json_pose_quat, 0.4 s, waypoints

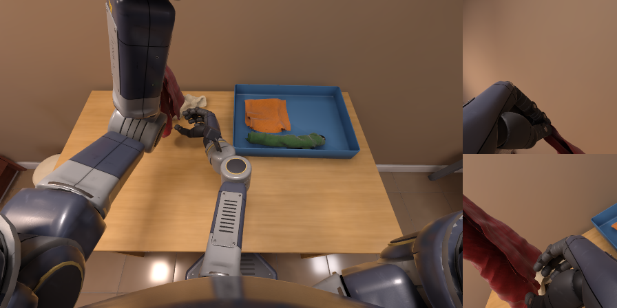R 465 135 1072, 37 89 -26, 92 -39 0, 32, tips 15 24 125, 21 70 125, 4 70 125, -13 71 122, -27 73 109. L 525 188 1382, 55 38 -75, -61 -43 -67, 0, tips 18 -43 125, 22 -52 126, 5 -43 124, -13 -47 122, -28 -49 110. Base. Head 0 60. Camera 100 1 1522, 50 0 -87, 0 -100 0
{"right": {"position": [0.465, 0.135, 1.072], "rotation": [0.337, -0.661, -0.439, -0.506], "gripper": 0.032, "thumb": [0.015, 0.024, 0.125], "index": [0.021, 0.070, 0.125], "middle": [0.004, 0.070, 0.125], "ring": [-0.013, 0.071, 0.122], "little": [-0.027, 0.073, 0.109]}, "left": {"position": [0.525, 0.188, 1.382], "rotation": [0.316, -0.828, 0.432, -0.165], "gripper": 0.000, "thumb": [0.018, -0.043, 0.125], "index": [0.022, -0.052, 0.126], "middle": [0.005, -0.043, 0.124], "ring": [-0.013, -0.047, 0.122], "little": [-0.028, -0.049, 0.110]}, "base": [0.000, 0.000, 0.000], "head": [0.000, 1.045]}

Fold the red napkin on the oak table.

{"right": {"position": [0.468, 0.137, 1.070], "rotation": [0.331, -0.662, -0.436, -0.511], "thumb": [0.015, 0.023, 0.125], "index": [0.021, 0.070, 0.126], "middle": [0.004, 0.071, 0.125], "little": [-0.027, 0.072, 0.109]}, "left": {"thumb": [0.019, -0.072, 0.110], "index": [0.020, -0.033, 0.118], "middle": [0.005, -0.039, 0.121], "ring": [-0.013, -0.048, 0.122], "little": [-0.028, -0.050, 0.110]}}
